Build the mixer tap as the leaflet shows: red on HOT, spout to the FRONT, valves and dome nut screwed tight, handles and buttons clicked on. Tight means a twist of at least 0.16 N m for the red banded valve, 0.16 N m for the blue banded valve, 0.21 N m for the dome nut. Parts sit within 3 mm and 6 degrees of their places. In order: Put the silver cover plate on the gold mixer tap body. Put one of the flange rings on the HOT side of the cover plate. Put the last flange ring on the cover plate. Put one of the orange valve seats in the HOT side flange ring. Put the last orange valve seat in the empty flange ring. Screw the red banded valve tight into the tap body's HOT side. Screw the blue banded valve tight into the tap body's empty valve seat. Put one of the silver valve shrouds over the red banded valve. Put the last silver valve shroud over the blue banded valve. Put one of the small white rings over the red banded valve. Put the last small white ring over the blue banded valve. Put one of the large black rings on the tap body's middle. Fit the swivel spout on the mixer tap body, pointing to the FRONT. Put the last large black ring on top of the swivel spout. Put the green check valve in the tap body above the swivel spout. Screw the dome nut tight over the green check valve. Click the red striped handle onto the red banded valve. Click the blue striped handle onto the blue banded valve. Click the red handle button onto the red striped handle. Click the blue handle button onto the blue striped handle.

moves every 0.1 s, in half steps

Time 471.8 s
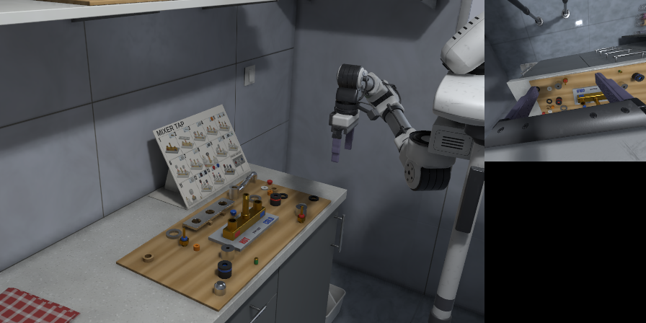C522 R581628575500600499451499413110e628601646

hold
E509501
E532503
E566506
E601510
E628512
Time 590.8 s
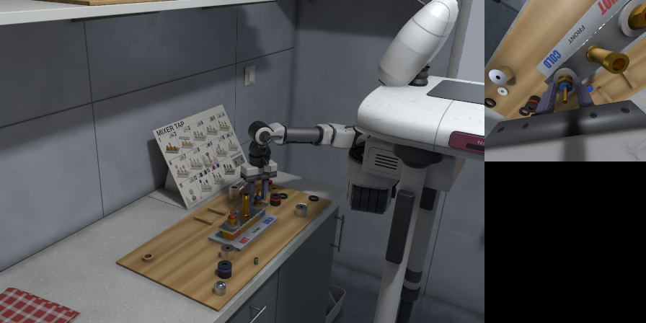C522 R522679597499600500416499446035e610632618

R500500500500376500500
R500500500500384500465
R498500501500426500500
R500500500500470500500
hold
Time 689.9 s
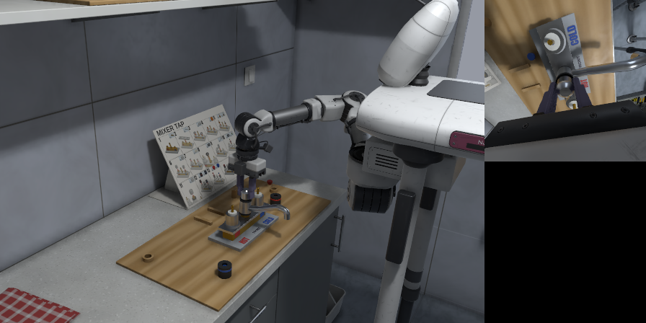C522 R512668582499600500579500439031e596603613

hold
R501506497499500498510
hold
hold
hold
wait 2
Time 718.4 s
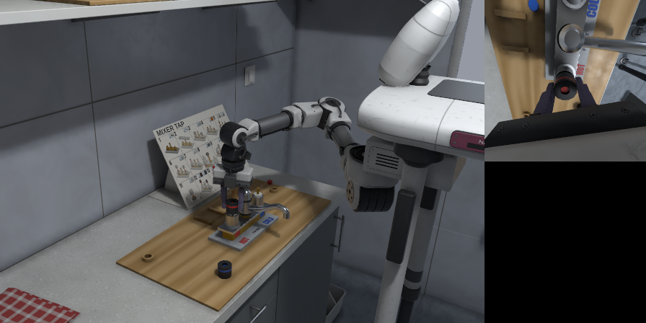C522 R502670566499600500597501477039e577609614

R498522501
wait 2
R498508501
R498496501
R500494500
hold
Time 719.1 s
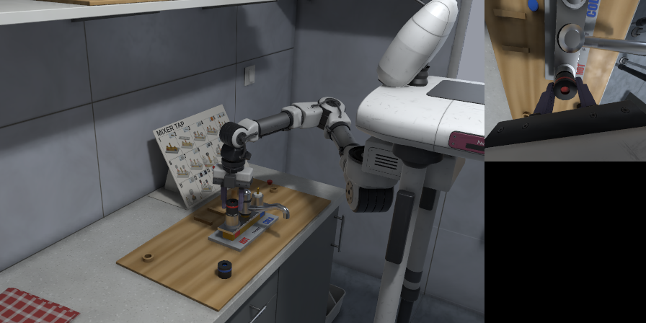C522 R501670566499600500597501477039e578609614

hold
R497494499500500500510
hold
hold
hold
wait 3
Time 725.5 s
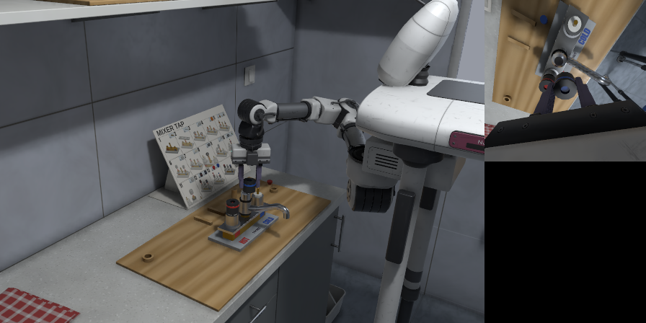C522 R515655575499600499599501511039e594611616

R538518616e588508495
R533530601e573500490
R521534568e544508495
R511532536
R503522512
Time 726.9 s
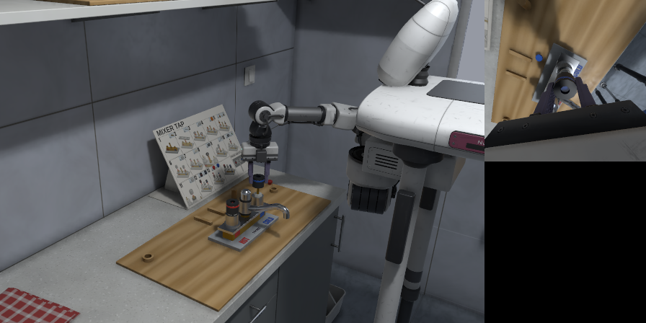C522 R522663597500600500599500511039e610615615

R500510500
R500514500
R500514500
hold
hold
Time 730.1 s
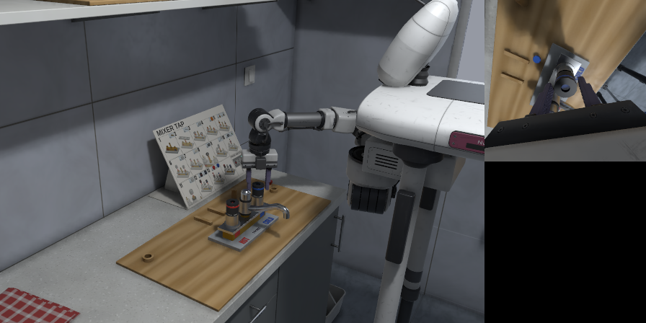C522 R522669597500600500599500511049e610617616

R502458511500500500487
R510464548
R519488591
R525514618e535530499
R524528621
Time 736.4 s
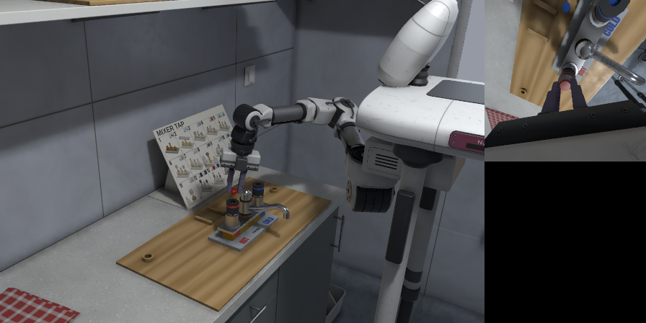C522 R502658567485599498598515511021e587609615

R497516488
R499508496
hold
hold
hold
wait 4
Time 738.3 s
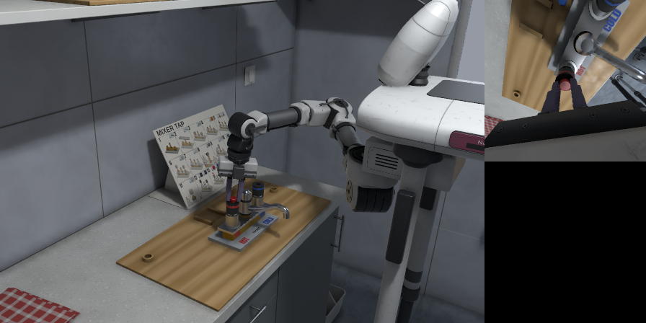C522 R502663566493600499599507511021e583609615

R496502501503500479500
hold
R498500501502500499500
hold
hold
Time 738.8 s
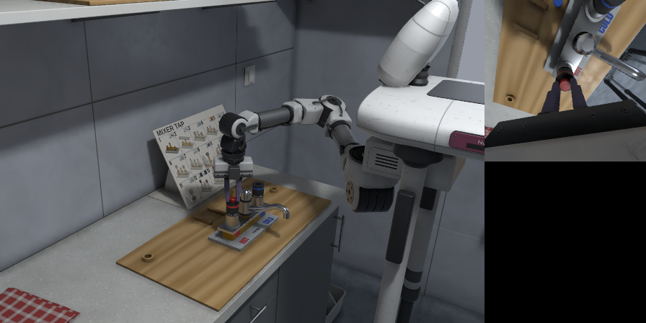C522 R501663566500600500599500511021e577607613

R498506501
R498510501
R498512501
R498512501
R498512501
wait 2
R498504501
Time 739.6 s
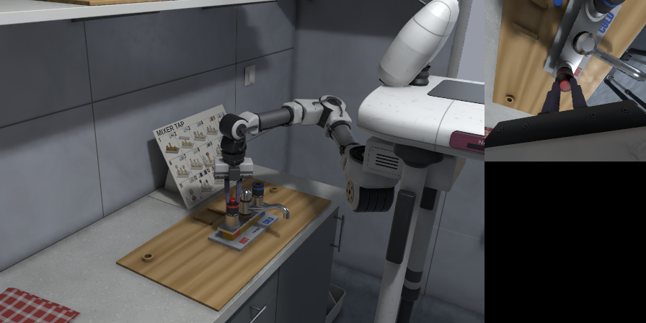C522 R502664565500600500599500511021e577607614

R498496501
hold
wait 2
R498496501501500502512
hold
hold
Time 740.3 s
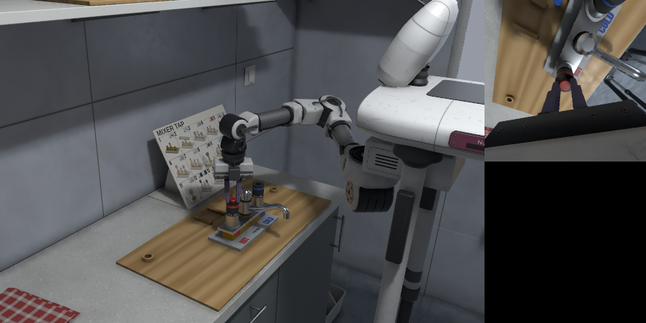C522 R502664565500600500599500511021e578607614

hold
R498496501500500500500
hold
R500500500
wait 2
R502482513500494500504
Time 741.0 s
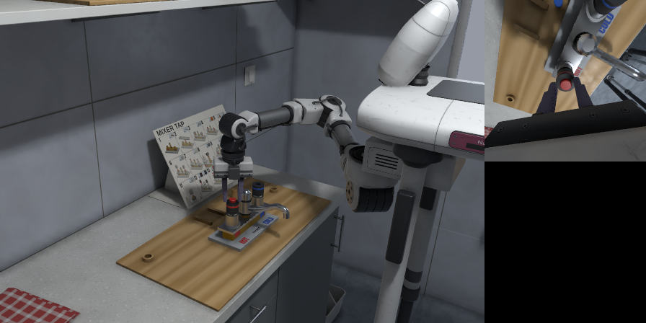C522 R501663566500600500599500511033e578607613

R501468535500484500500
R502472575500464500500
R504492608500446500500
R503520625500438500500
R503546620500438500500
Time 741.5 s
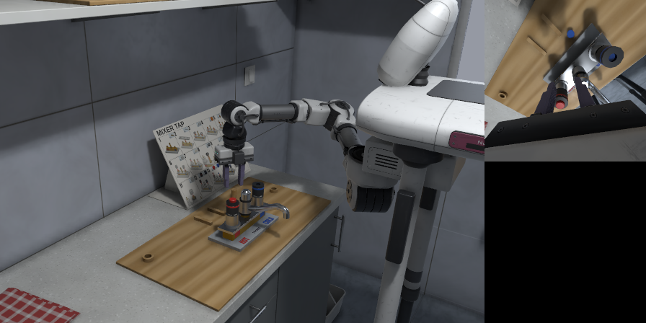C522 R502660586499600500590501544037e586613616

R503574603500446500500
R503596584500456500500
R502606558501470502500e518566510
R500604536503482501500e512560507
R498582516e505544504
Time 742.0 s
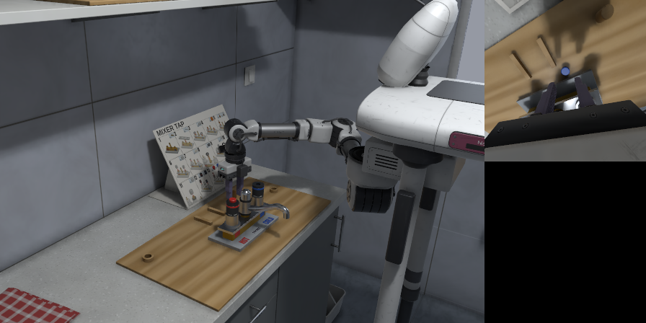C522 R503683605500600500570500571037e592629619

R499554506e504528502
R500526500
R500512500500500500500
hold
hold
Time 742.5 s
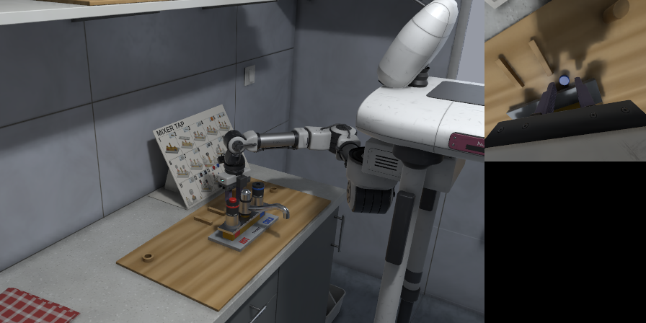C522 R503690606500600500569500572037e592633619

hold
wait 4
R499510498
R498520497
R499526498
R499524498
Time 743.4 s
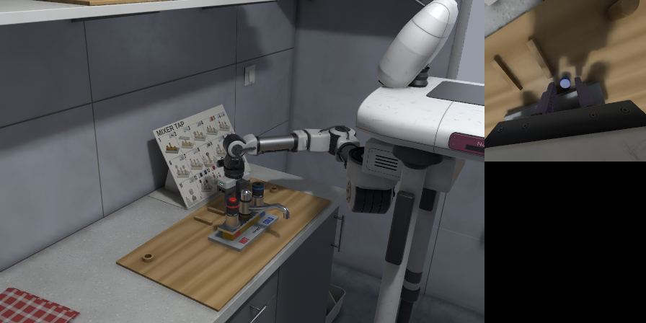C522 R503694606500600500569500572037e591634620

R502514499
hold
R500500500
R498500501500500500464
hold
R500502500
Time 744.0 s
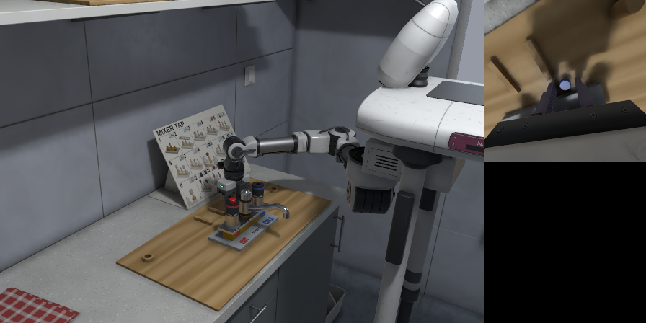C522 R503696606500600500569500572034e591635620

hold
hold
hold
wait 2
R500480500
R502456499
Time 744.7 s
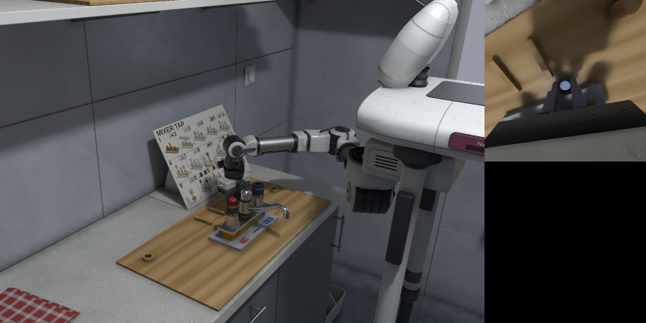C522 R503693606500600500569500572020e591634620

R506422498499500503500
R509402496
R519388492497500502500
R528390489495500503500
R544396483492500505500
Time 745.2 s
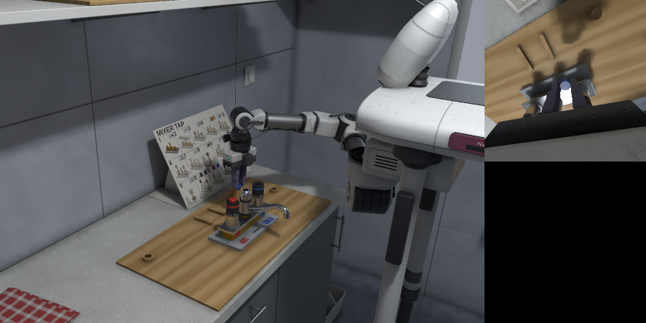C522 R507668604496600498569504572020e596623618

R558410476488500508500e561486494
R568440472488500510500e577506493
R570476471488500510500
R548506478490500507500
R524518489
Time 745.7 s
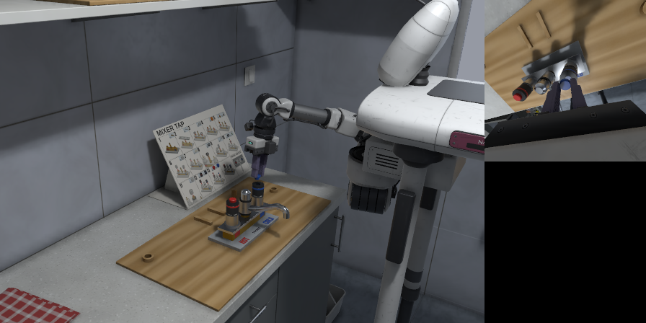C522 R522658597489599489569516571020e613624616

R507518496
R503510498498500501500
R502504499
hold
hold
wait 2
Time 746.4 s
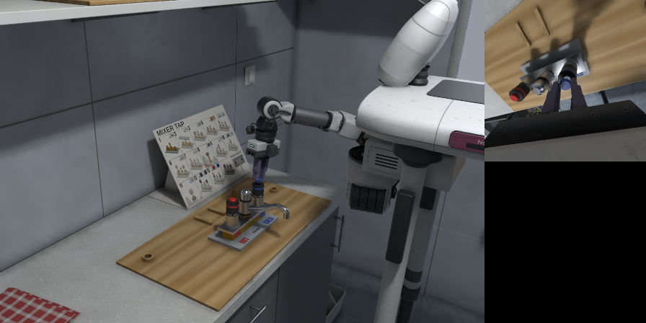C522 R522660597488599488568517571020e615626616

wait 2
R498506501
R499510503
R501510502
R502508503
R502506503
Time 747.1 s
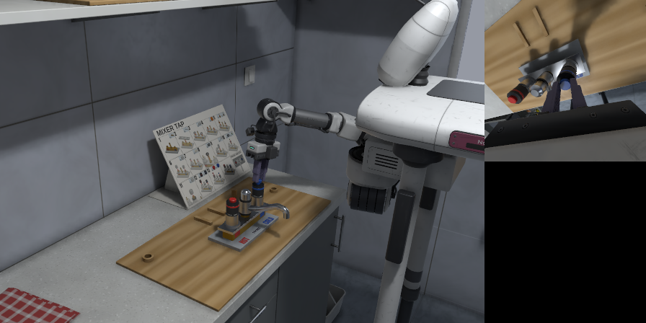C522 R522662597488599488568516571020e615627616

R502504503502500499500
R502502503503500498500
R501502502507500493500
R500504500515500486500
R496504498521500481500
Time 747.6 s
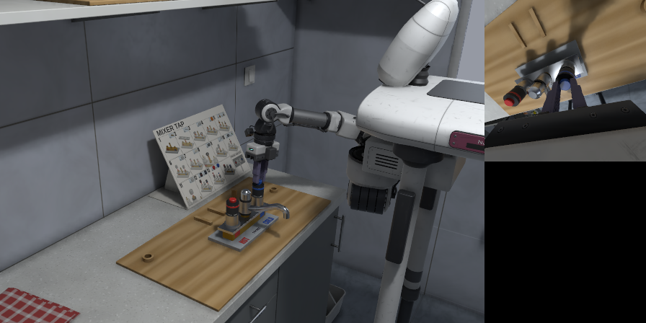C522 R523662597493600493569510572020e613624616

R496502498517500486500
hold
R500500500
hold
hold
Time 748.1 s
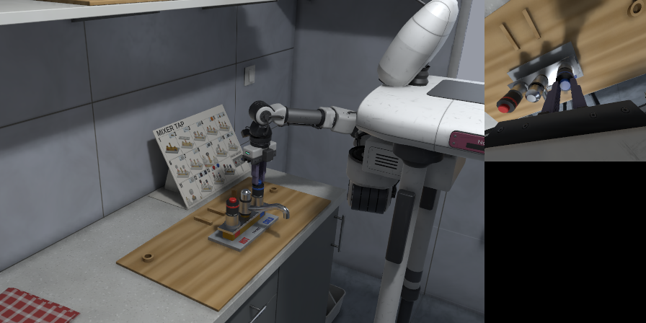C522 R522663597499600501569500572020e609619616

R500506500
R500512500
R500512500
R498512501
R498514501499500498500
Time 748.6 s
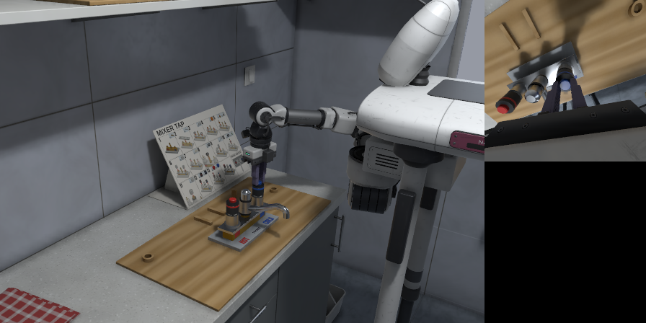C522 R522663597499600501569500572020e609620617

hold
hold
R500504500
R500496500
R500494500
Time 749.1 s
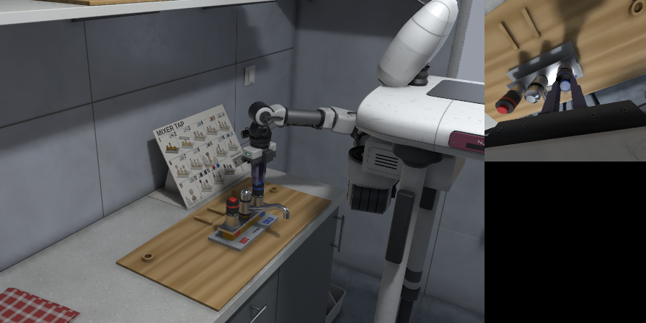C522 R522664597500600500569500572020e609620617

hold
hold
R500494500500500500512
hold
hold
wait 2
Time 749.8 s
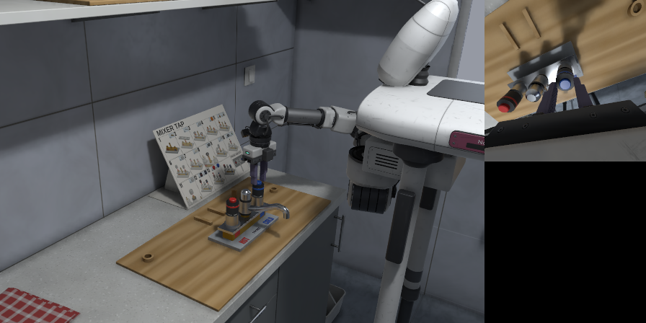C522 R522663597500600500569500572032e609619616

hold
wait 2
R500482500e501476494
R499460498500500500538e504448488
R498436497e499438484
R497422495e494452487
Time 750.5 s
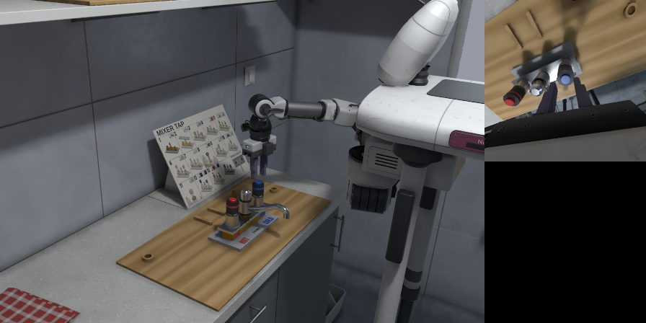C522 R522657597500600500569500572032e609611615

R493416490
R488418482
R481426472
R477438465
R478460467
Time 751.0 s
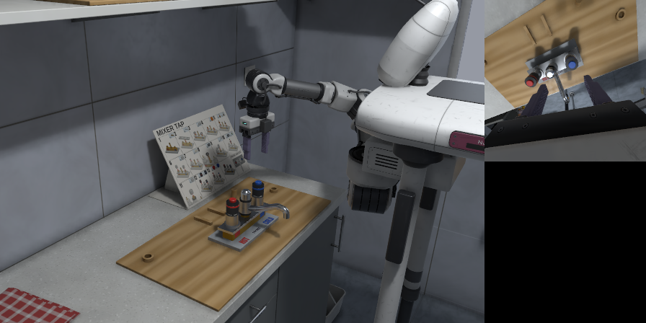C522 R518636591499600500569500572070e603600612

R482480473
R490494485
hold
R500500500
hold
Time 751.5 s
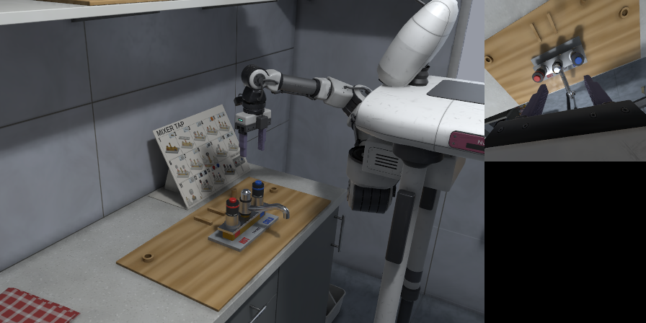C522 R516633588500600500569500572070e600598611

hold
hold
hold
hold
hold
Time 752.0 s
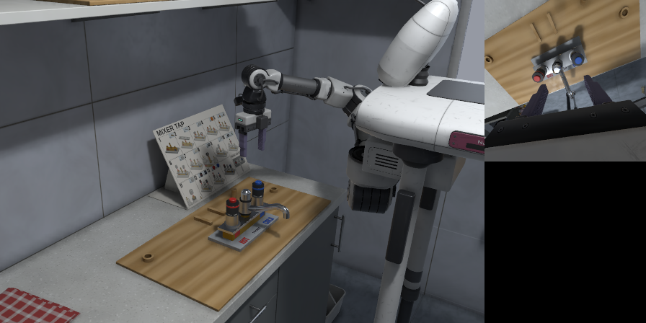C522 R516633588499600500569500572070e600598611

done
